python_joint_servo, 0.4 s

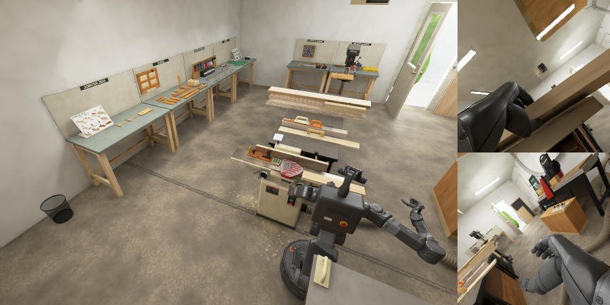R joints 92 129 -101 127 139 7 28, 363 -509 1023, 84 50 -19, 51 -86 1, 57, tips 15 11 125, 21 83 125, 4 83 125, -13 84 122, -27 85 109. L joints 47 19 -92 100 -68 -86 99, 499 -8 842, 94 -3 -33, -33 3 -94, 24, tips 13 -27 124, 16 -65 123, 4 -66 124, -12 -65 120, -27 -67 109. Torso joints 229. Base. Camera -1190 286 2289, 73 34 -59, 42 -91 -1
right.servo_j([1.600, 2.245, -1.759, 2.220, 2.431, 0.124, 0.493])
right.gripper.move(0.057)
right.move_thumb(0.015, 0.011, 0.125)
right.move_index(0.021, 0.083, 0.125)
right.move_middle(0.004, 0.083, 0.125)
right.move_ring(-0.013, 0.084, 0.122)
right.move_little(-0.027, 0.085, 0.109)
left.servo_j([0.821, 0.339, -1.611, 1.750, -1.178, -1.503, 1.734])
left.gripper.move(0.024)
left.move_thumb(0.013, -0.027, 0.124)
left.move_index(0.016, -0.065, 0.123)
left.move_middle(0.004, -0.066, 0.124)
left.move_ring(-0.012, -0.065, 0.120)
left.move_little(-0.027, -0.067, 0.109)
torso.move(0.229)
base.move(0.000, 0.000, 0.000)

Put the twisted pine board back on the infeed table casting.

right.servo_j([1.601, 2.245, -1.760, 2.219, 2.430, 0.124, 0.492])
right.move_index(0.021, 0.082, 0.125)
left.servo_j([0.791, 0.313, -1.639, 1.643, -1.288, -1.532, 1.839])
left.gripper.move(0.009)
left.move_thumb(0.021, -0.075, 0.097)
left.move_index(0.020, -0.039, 0.113)
left.move_middle(0.005, -0.057, 0.121)
left.move_ring(-0.012, -0.057, 0.118)
